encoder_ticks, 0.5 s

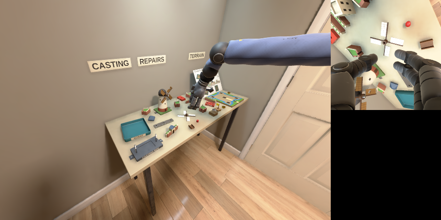R joints 124 44 -114 108 -64 9 -20, 825 -197 140, 33 19 -92, -94 10 -32, 36, tips 0 -30 177, 15 28 178, -15 29 178. Torso joints 491. Base. Head -1 31. Camera 145 -7 509, 85 -1 -53, -1 -100 0
3454,2545,756,3282,1322,2156,1824,36,0,-30,177,15,28,178,-15,29,178,491,0,0,2048,2039,2406

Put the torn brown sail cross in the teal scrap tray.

3422,2507,810,3334,1428,1947,2032,36,0,-30,177,15,29,178,-15,29,178,492,0,0,2048,2039,2406
